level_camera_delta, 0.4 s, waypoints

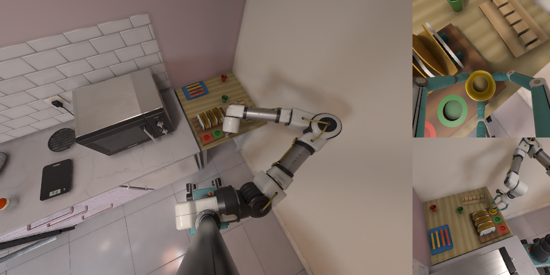R 154 858 444, 12 88 45, 72 24 -65, 48, tips 0 -31 199, 26 14 199, -27 15 199. Base. Camera 1814, 0 92 38, 100 0 0

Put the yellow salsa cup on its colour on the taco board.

R502505501487501500485t500506499i494497499m506496498 B500499500
